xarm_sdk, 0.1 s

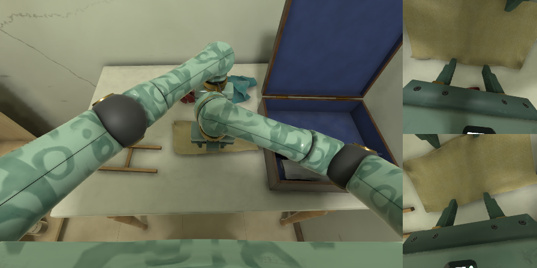R 422 -30 45, 21 -1 -98, -4 -100 0, 56. L 537 -36 44, -7 1 -100, 4 100 1, 56. Base. Head 0 58. Camera 133 0 566, 53 0 -85, 0 -100 0
right.set_servo_cartesian([421.8, -30.5, 44.8, 179.9, -11.8, -2.0])
right.set_gripper_position(436)
left.set_servo_cartesian([537.1, -35.9, 44.4, 179.6, -4.2, 177.6])
left.set_gripper_position(431)
base.move(0.0, 0.0, 0.0)
head.move(0.0, 58.0)

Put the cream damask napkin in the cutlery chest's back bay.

left.set_servo_cartesian([537.1, -35.4, 44.3, 179.6, -4.2, 177.6])
base.move(0.0, 0.1, 0.0)
